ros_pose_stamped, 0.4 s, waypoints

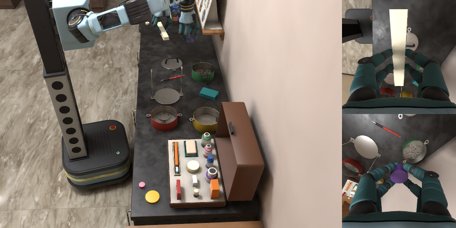R 565 -220 249, 8 -15 -99, 87 50 0, 13, tips 19 -14 130, 19 15 130, -19 15 130, -19 -14 130. L 476 -25 209, 0 0 -100, 100 -2 0, 20, tips 19 18 130, 19 -18 131, -19 -18 130, -19 18 131. Base. Camera 102 -1524 1013, 20 71 -68, 96 -27 0
right_pose: {position: {x: 0.5649, y: -0.2199, z: 0.2494}, orientation: {x: 0.497, y: 0.863, z: -0.043, w: 0.074}}
right_gripper: {position: 0.0133}
right_thumb: {thumb_x: 0.0188, thumb_y: -0.0142, thumb_z: 0.1298}
right_index: {index_x: 0.0186, index_y: 0.0154, index_z: 0.1301}
right_middle: {middle_x: -0.0186, middle_y: 0.0146, middle_z: 0.1301}
right_ring: {ring_x: -0.0186, ring_y: -0.0139, ring_z: 0.1298}
left_pose: {position: {x: 0.4764, y: -0.0250, z: 0.2089}, orientation: {x: -0.715, y: -0.699, z: -0.003, w: 0.000}}
left_gripper: {position: 0.0200}
left_thumb: {thumb_x: 0.0189, thumb_y: 0.0178, thumb_z: 0.1302}
left_index: {index_x: 0.0186, index_y: -0.0184, index_z: 0.1307}
left_middle: {middle_x: -0.0186, middle_y: -0.0179, middle_z: 0.1302}
left_ring: {ring_x: -0.0186, ring_y: 0.0184, ring_z: 0.1306}
base: {forward: 0.0000, left: 0.0000, turn_left: 0.000}

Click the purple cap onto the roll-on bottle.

right_pose: {position: {x: 0.5645, y: -0.2203, z: 0.2495}, orientation: {x: 0.497, y: 0.863, z: -0.043, w: 0.074}}
right_gripper: {position: 0.0000}
right_thumb: {thumb_x: 0.0187, thumb_y: -0.0038, thumb_z: 0.1253}
right_index: {index_x: 0.0186, index_y: -0.0016, index_z: 0.1221}
right_middle: {middle_x: -0.0186, middle_y: -0.0015, middle_z: 0.1236}
right_ring: {ring_x: -0.0186, ring_y: 0.0017, ring_z: 0.1230}
left_pose: {position: {x: 0.4763, y: -0.0254, z: 0.2087}, orientation: {x: -0.715, y: -0.699, z: -0.003, w: 0.000}}
left_gripper: {position: 0.0050}
left_thumb: {thumb_x: 0.0189, thumb_y: 0.0082, thumb_z: 0.1266}
left_index: {index_x: 0.0186, index_y: -0.0024, index_z: 0.1247}
left_middle: {middle_x: -0.0186, middle_y: -0.0040, middle_z: 0.1248}
left_ring: {ring_x: -0.0186, ring_y: 0.0053, ring_z: 0.1263}
base: {forward: -0.0189, left: -0.0965, turn_left: -0.035}
